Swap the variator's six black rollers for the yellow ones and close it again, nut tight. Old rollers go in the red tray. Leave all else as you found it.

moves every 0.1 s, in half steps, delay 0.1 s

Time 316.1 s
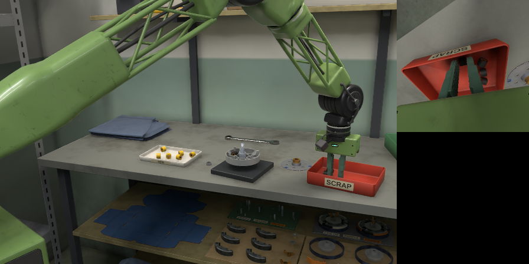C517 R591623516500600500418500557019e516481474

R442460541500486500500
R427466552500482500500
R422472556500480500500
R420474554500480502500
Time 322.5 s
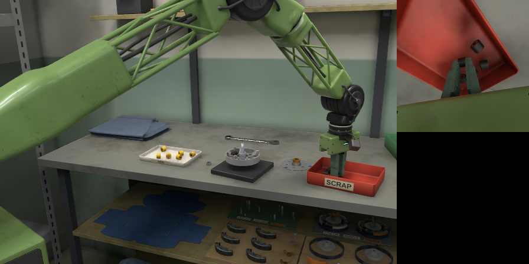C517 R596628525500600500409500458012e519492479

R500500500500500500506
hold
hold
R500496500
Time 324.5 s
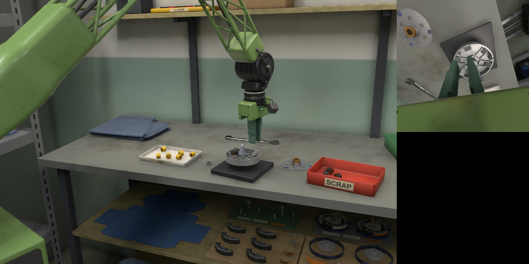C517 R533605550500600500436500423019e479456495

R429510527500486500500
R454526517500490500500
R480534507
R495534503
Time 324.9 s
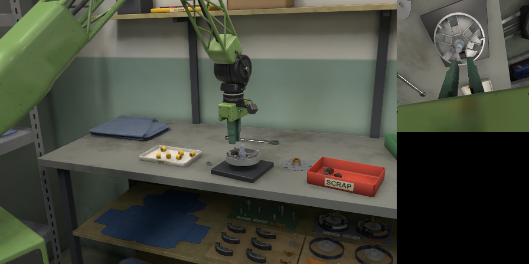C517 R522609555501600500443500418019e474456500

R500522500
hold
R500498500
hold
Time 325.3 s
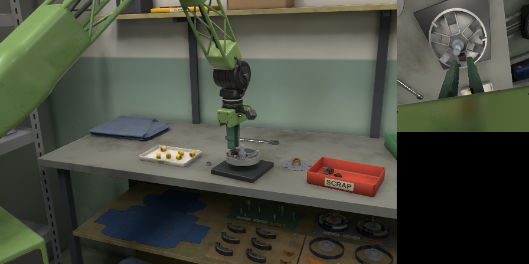C517 R521612555500600500443500418019e474458501

hold
hold
R500510500
R500520500
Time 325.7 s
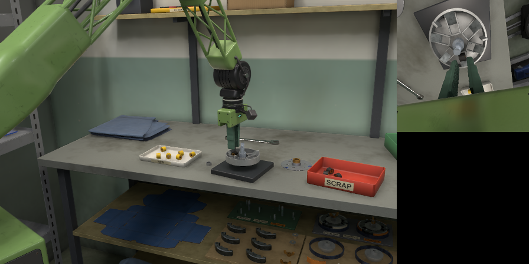C517 R522613555500600500443500418019e475459501

R500524500
R500522498
R500514500
R500506500
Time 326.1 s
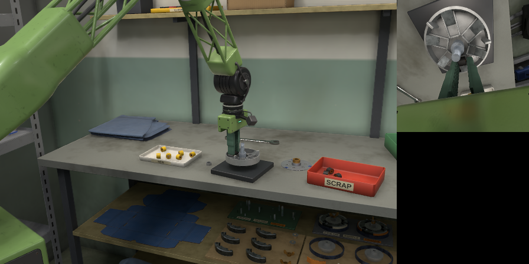C517 R522618555500600500443500418019e476462502

hold
R500500500500500500481
hold
R500500500
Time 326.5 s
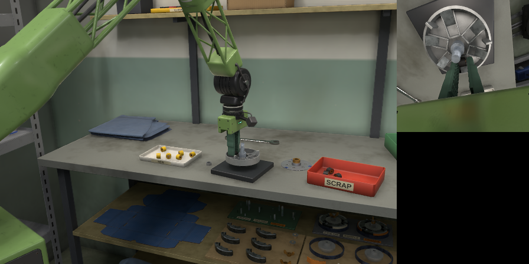C517 R522618555500600500443500418014e476462503

hold
hold
hold
hold
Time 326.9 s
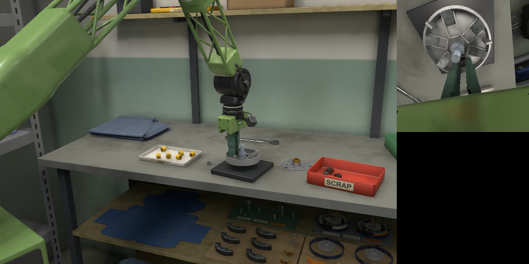C517 R522618555500600500443500418012e476462503

hold
R500484500
R500464500
R500440500
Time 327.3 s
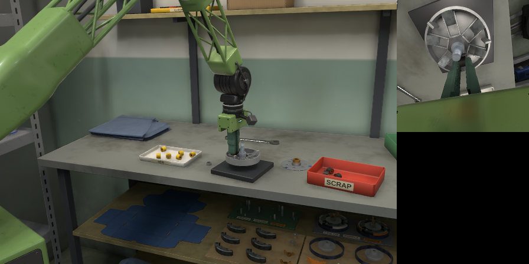C517 R522614555500600500443500418012e475459501

R504430499
R521442489
R545466476
R572490463
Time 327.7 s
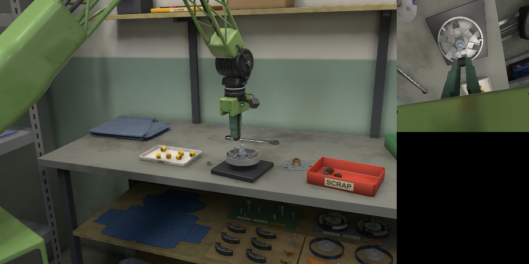C517 R527602552500600500443500418012e474453495

R586504454
R595514452
R593516450
R593518450
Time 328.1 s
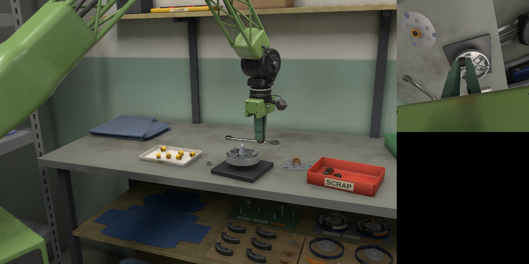C517 R547604542500600500443500418012e487458488

R593520450
R593520450
R593518452
R595518452
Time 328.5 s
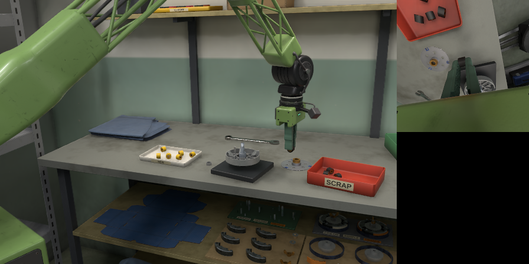C517 R568608531500600500443500418012e500466481

R593522450
R593524450
R590526453
R583532457
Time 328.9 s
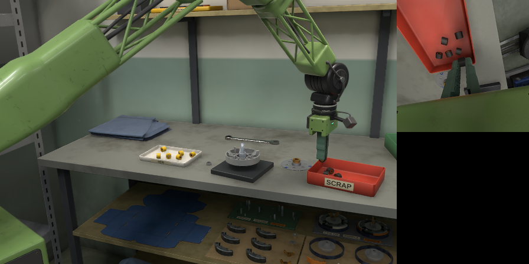C517 R588613520500600500443500418012e512476474

R569542464
R540552479
R517556492
R502544499
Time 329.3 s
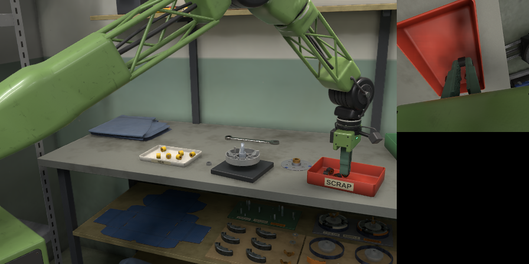C517 R598624515500600500443500418012e520487472

R500526500
R498510501
hold
hold
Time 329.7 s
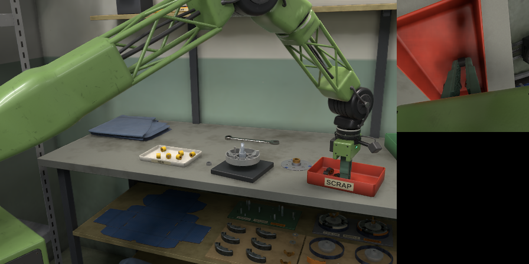C517 R598627515500600500443500418012e521489473

hold
R500500500500500500510
R500500500500500500508
hold
hold
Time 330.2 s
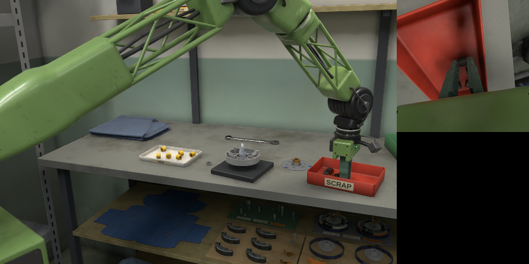C517 R598627515500600500443500418021e521489473

hold
R500490500
R500478500
R500462500
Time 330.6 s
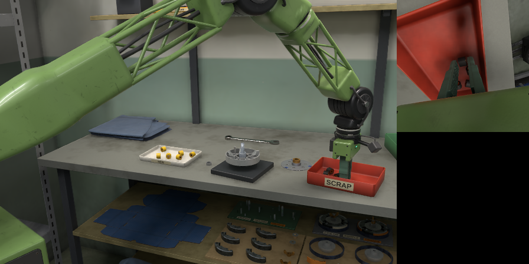C517 R598626515500600500443500418021e521488472

R500452500
R500456500
R500470500
R500488500
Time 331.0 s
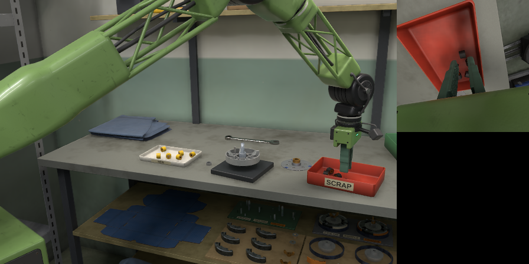C517 R598617515500600500443500418021e518482471

hold
hold
hold
B500500503
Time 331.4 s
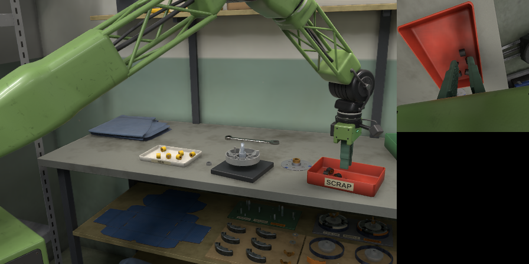C517 R598616515500600500443500418021e518482471

B500500514
B500500530
B500500540
B500500537
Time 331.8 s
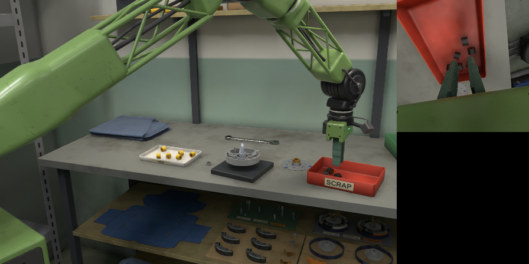C517 R590616529500600500448500415021e511482482

B500500522
hold
hold
hold
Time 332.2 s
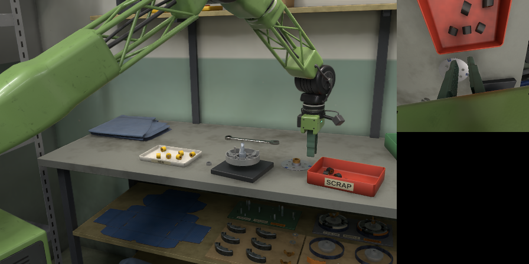C517 R582616541500600500453500412021e507482487

hold
R500498500
R500484500
R500468500
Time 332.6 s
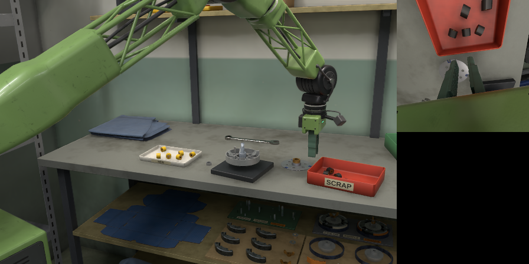C517 R582615540500600500453500412021e507481487

R500448500
R496438501
R473450510500506500500
R445470521500514500500
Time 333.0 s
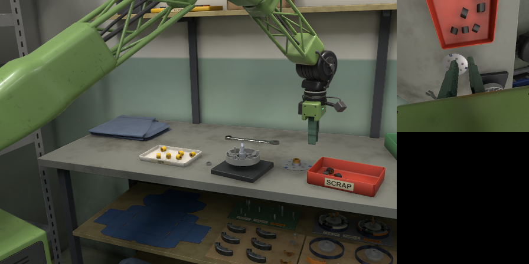C517 R579603541500600500451500413021e503474485

R423490528500518500500
R409498533500522500500
R402506535500524500500
R402510535500524502500
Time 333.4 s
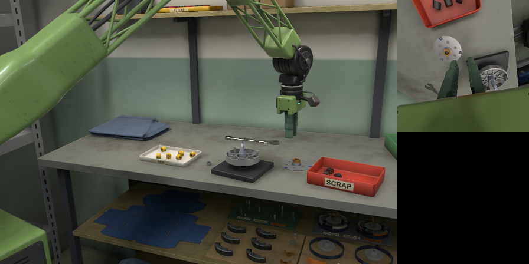C517 R560602548501600500437501422021e492465490

R403510533500522502500
R403512533500522500500
R402512535500524500500
R404512535500524502500
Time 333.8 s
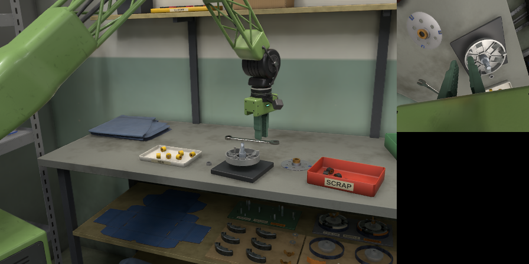C517 R538605555501600500424501435021e480460497

R404512535500522502500
R402512535500522500500
R403512533500522500500
R405512533500524500500
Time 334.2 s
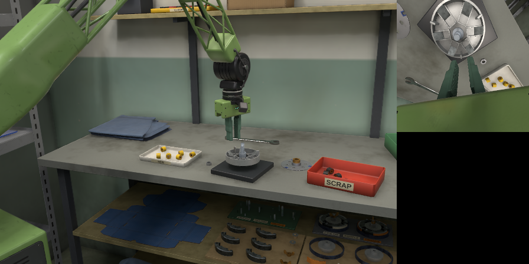C517 R517608563501600500414501449021e469457504

R405512533500524502500
R402512535500522502500
R402512535500522500500
R402512535500522500500
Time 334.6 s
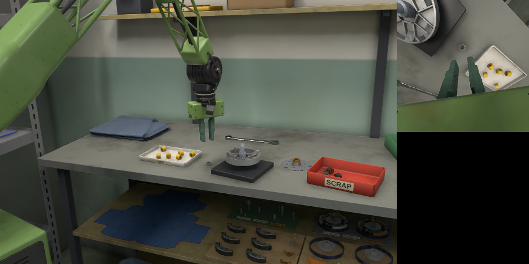C517 R495610570501600500406500465021e457455511

R403512533500522500500
R405512533500524500500
R405514533500524502500
R407518534501522502500
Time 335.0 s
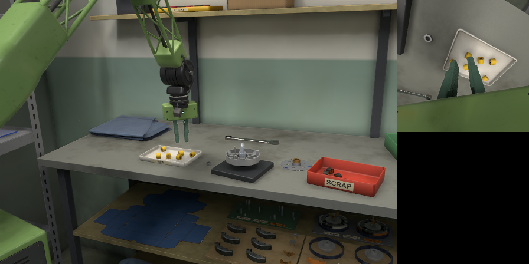C517 R473613577500600499402500483021e444455519

R411526533502520500500
R418530529500518500500
R448532518500512500500
R480530507500506502500
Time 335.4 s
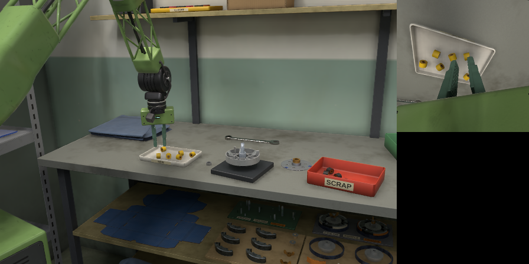C517 R457620583501600500400501496021e434458526

R496516501
R500506500500500500500
hold
hold
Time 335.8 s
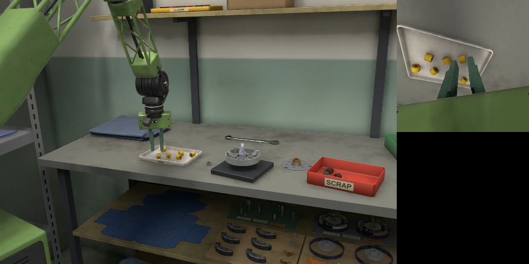C517 R456622583500600499400500497021e434460527

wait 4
R502500500
hold
hold
hold
R501502502500496500500
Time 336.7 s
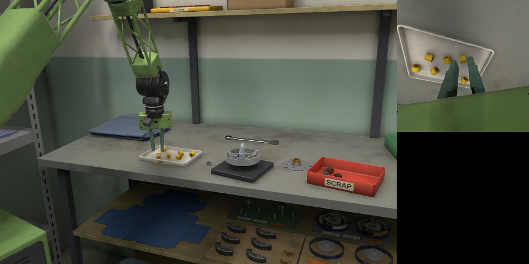C517 R457622583500600499400500496021e434460527

R505506505500492500500
R503514505
R501520502
R500522500
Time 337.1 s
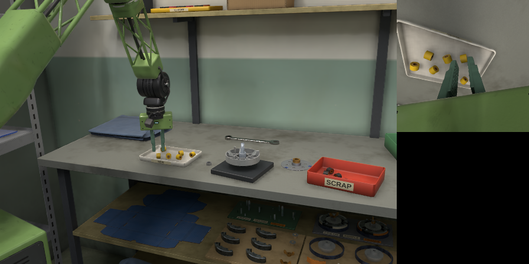C517 R457624584500600499400500493021e435463529

R500522500
R500514500
R500506500
hold
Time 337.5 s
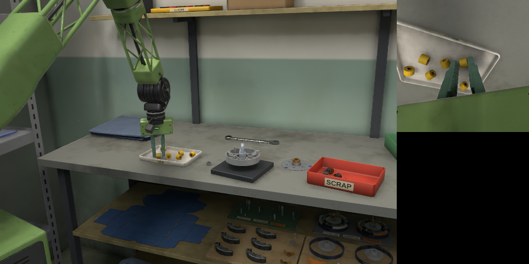C517 R457628584500600500400500493021e436465530

R500500500500500500479
hold
hold
hold
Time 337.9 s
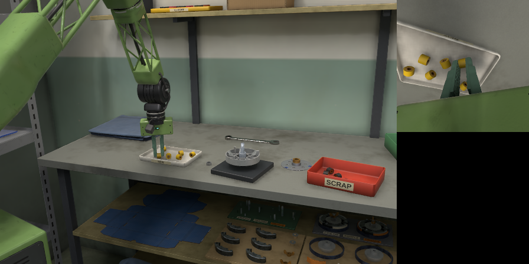C517 R457628584500600500400500493013e436465530

hold
hold
hold
hold
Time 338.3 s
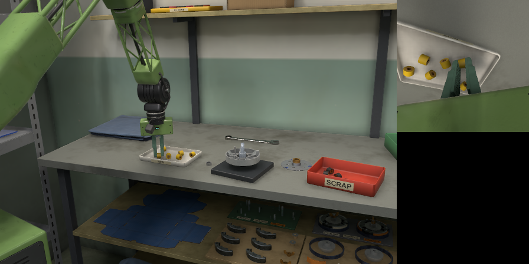C517 R457628584500600500400500493012e436465530

R500486500
R500470500
R503454497
R512446493
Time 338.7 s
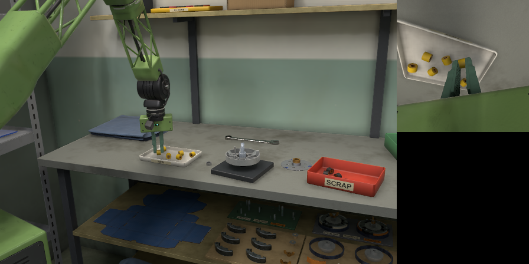C517 R457622584500600500400500493012e435460527

R536450478500502500500
R561462462500504500500
R578472452500506500500
R583478449500506500500
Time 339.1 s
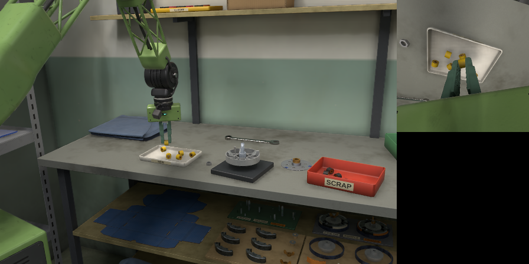C517 R470613576500600500400500496012e441454518

R585482450500506500500
R588484448500506500500
R588486448498506500500
R586486448498506500500
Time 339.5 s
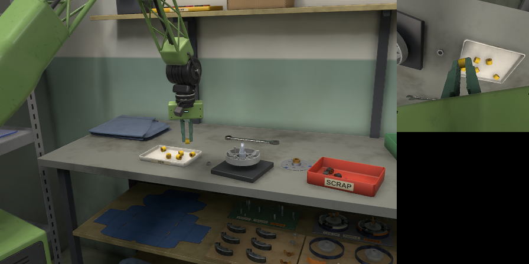C517 R489609565500600500400500500012e454451509

R585486450500504500500
R586486448500504500500
R586486448500506500500
R585488450500506498500
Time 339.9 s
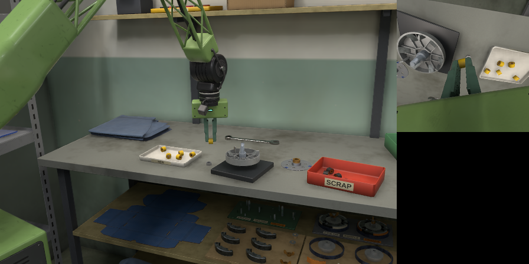C517 R508606554499600500400499504012e465450500

R588492448500506498500
R583500451500506500500
R564516461
R539528475498502500500
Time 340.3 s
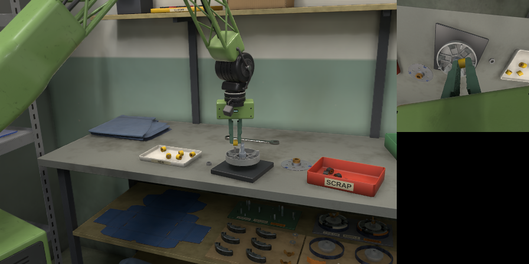C517 R525606543499600500400499508012e476452493

R519534490
R507532498
R500518500
R498506500
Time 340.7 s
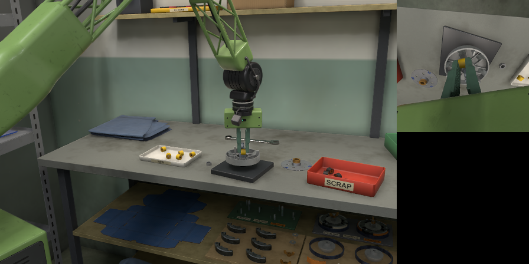C517 R528613542500600499400500509012e479456494

hold
hold
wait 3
R500506500
R500510500
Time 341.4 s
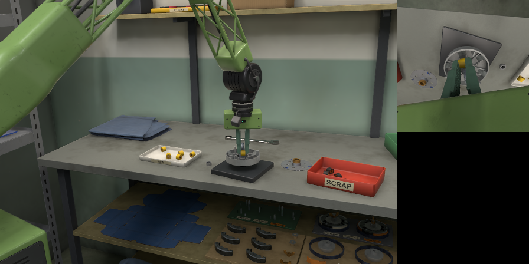C517 R528613542500600499400500508012e479457494

R500514500
R500512500
R500512500
R500512500
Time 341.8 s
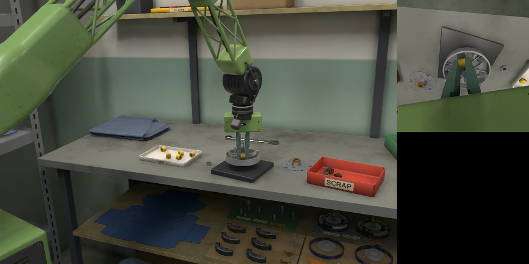C517 R528616542500600499400500508012e480459495

R500512500
R500510500
R500506500
hold
